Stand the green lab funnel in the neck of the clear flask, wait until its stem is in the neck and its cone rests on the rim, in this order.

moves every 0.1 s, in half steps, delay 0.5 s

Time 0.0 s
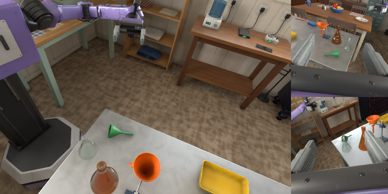C546 R416579259571507570569510428094e302577257 L491578395496508400400502504094e424594494

hold
L498502492502504497500
L497506477507510492500
L496512459513516486500
L496516440518522481496
L493522429522526478500
L494526423523530476500
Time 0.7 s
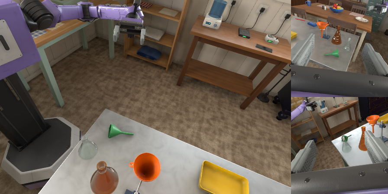C546 R416579259571507570569510428094e302577257 L491578395495508400400503505094e425593494

L494530423523530476500
L497532422524530475497
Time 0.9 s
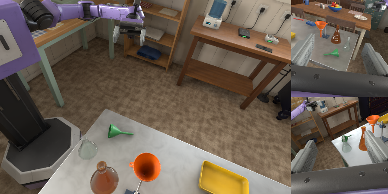C546 R416579259571507570569510428094e302577257 L491579392491512401401506509094e427589493

L497534422524530475500
L497536422524530475500
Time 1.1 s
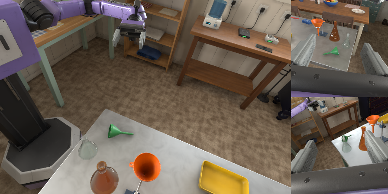C546 R416579259571507570569510428094e302577257 L490581386485519403402512518090e432580490

L496538424523530476500
L497540426521530475497
